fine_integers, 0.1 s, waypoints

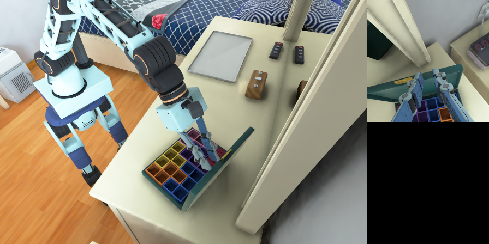R 763 73 272, 56 6 -83, 5 -100 -3, 22. Base. Camera 931 -182 765, -46 46 -76, 71 71 -1
76350,7272,27183,-29600,-664,-9048,2201,0,0,0

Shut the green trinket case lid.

80923,7786,26567,-29883,-592,-8494,2200,5,15,1
